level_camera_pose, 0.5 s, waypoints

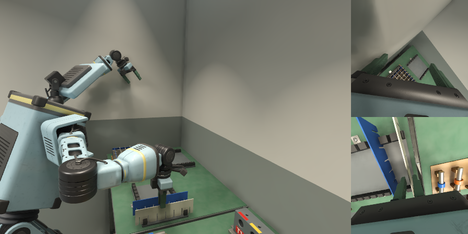R -39 504 729, 0 100 0, 35 0 -94, 18. L -299 42 1485, 51 77 37, 79 -25 -56, 110. Base. Camera 580, 1 20 98, 100 -3 0
R490626432500600500535500406018 L425510621551577537579475444110 B500500500

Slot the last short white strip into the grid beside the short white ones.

R490631432500600500535500406018
